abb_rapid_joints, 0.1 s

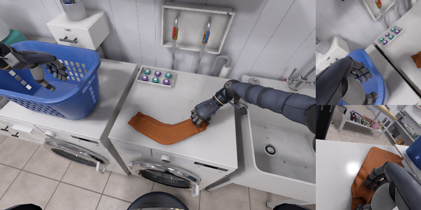R joints 65 40 -97 64 128 -66 -109, 493 -213 107, -3 7 -100, -42 91 8, 42, tips 15 7 124, 21 65 125, 4 64 125, -12 64 122, -28 65 109. L joints 88 83 -81 120 82 -61 20, 478 331 407, 0 0 -100, -94 34 0, 32, tips 15 -23 124, 21 -70 125, 4 -70 125, -12 -71 122, -27 -73 109. Torso joints 825. Base. Head 0 54. Camera 122 0 767, 59 0 -81, 0 -100 0
T_ROB_R: MoveAbsJ [64.5,39.9,-97.3,63.9,128.0,-66.5,-109.0], vmax, fine, tool0;
T_ROB_R: g_MoveTo 42.3;
T_ROB_R: Set_thumb [14.8,7.4,124.0];
T_ROB_R: Set_index [21.0,65.4,124.9];
T_ROB_R: Set_middle [4.1,64.0,125.3];
T_ROB_R: Set_ring [-12.2,63.6,121.8];
T_ROB_R: Set_little [-27.8,65.1,109.2];
T_ROB_L: MoveAbsJ [88.3,83.3,-81.0,120.2,81.7,-61.1,19.9], vmax, fine, tool0;
T_ROB_L: g_MoveTo 32.0;
T_ROB_L: Set_thumb [14.6,-23.4,124.3];
T_ROB_L: Set_index [20.9,-70.5,125.3];
T_ROB_L: Set_middle [3.9,-70.4,125.4];
T_ROB_L: Set_ring [-12.4,-70.7,121.7];
T_ROB_L: Set_little [-27.5,-72.6,109.1];
Set_torso [824.7];
Set_base [0.0,0.0,0.0];
Set_head [-0.1,53.9];

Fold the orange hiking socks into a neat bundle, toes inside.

T_ROB_R: MoveAbsJ [64.0,39.6,-97.1,63.8,128.3,-66.4,-109.1], vmax, fine, tool0;
T_ROB_R: g_MoveTo 24.9;
T_ROB_R: Set_thumb [15.0,12.3,124.1];
T_ROB_R: Set_index [21.1,62.4,124.9];
T_ROB_R: Set_middle [4.1,59.0,125.3];
T_ROB_R: Set_ring [-12.2,58.6,121.8];
T_ROB_R: Set_little [-27.8,60.1,109.2];
T_ROB_L: MoveAbsJ [88.3,83.2,-81.0,120.1,81.7,-61.2,19.9], vmax, fine, tool0;
T_ROB_L: g_MoveTo 32.1;
T_ROB_L: Set_thumb [14.8,-23.3,124.3];
T_ROB_L: Set_middle [4.0,-70.5,125.4];
T_ROB_L: Set_little [-27.4,-72.8,109.0];
